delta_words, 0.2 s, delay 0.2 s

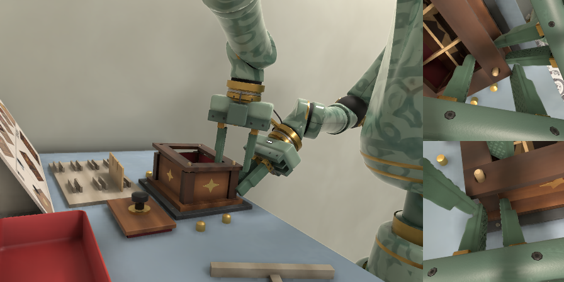R 71 194 601, -65 66 -37, -49 0 87, 17. L 54 145 593, -6 100 3, 96 6 -26, 44. Base. Camera 231, 2 18 98, 100 -9 0

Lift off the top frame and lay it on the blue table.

R right 1 down 9 tipright 1 close 17 L up 1 tipaway 1 tipleft 1 close 10 B500500500
